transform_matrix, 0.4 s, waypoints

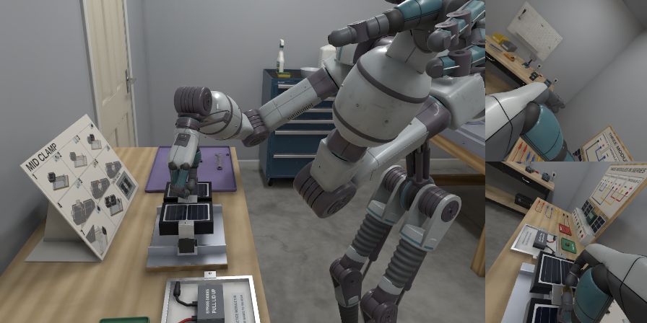R 737 4 145, -1 3 -100, 61 79 2, 5, tips 24 39 133, 27 74 135, 9 55 81. L 637 526 579, 97 7 -24, 7 -100 -1, 119, tips 21 14 152, 30 -130 154, 6 -130 154. Base. Camera 941 859 612, -36 -85 -39, -93 38 3
right matrix: -0.789 0.615 -0.007 0.737 0.614 0.789 0.028 0.004 0.023 0.017 -1.000 0.145; gripper: 0.005; thumb: 0.024 0.039 0.133; index: 0.027 0.074 0.135; middle: 0.009 0.055 0.081
left matrix: 0.235 0.068 0.970 0.637 0.003 -0.998 0.069 0.526 0.972 -0.014 -0.235 0.579; gripper: 0.119; thumb: 0.021 0.014 0.152; index: 0.030 -0.130 0.154; middle: 0.006 -0.130 0.154
base: 0.000 0.000 0.000

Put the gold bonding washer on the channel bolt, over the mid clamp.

right matrix: -0.787 0.617 -0.008 0.737 0.617 0.786 0.029 0.004 0.024 0.018 -1.000 0.137; gripper: 0.000; thumb: 0.025 0.043 0.132; index: 0.028 0.070 0.133
left matrix: 0.235 0.068 0.970 0.637 0.003 -0.998 0.069 0.527 0.972 -0.014 -0.235 0.579; thumb: 0.021 0.013 0.152
